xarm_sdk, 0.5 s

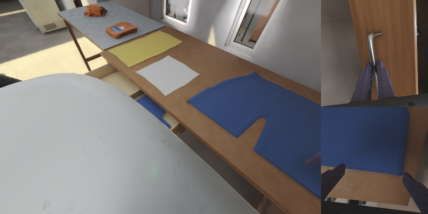R 567 -226 235, 0 0 -100, 0 -100 0, 128. L 140 622 40, 83 -2 -56, 56 1 83, 11. Base. Head 49 52. Camera 120 57 686, 41 47 -78, 75 -66 0
right.set_servo_cartesian([566.6, -225.9, 235.5, 180.0, 0.0, 0.0])
right.set_gripper_position(850)
left.set_servo_cartesian([140.4, 622.1, 39.7, 124.0, 1.1, 89.4])
left.set_gripper_position(72)
base.move(0.0, 0.0, 0.0)
head.move(48.6, 51.5)

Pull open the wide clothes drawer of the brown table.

right.set_servo_cartesian([566.4, -225.9, 235.6, 180.0, 0.0, 0.0])
left.set_servo_cartesian([124.7, 625.5, 39.8, 126.7, 0.1, 89.6])
left.set_gripper_position(0)
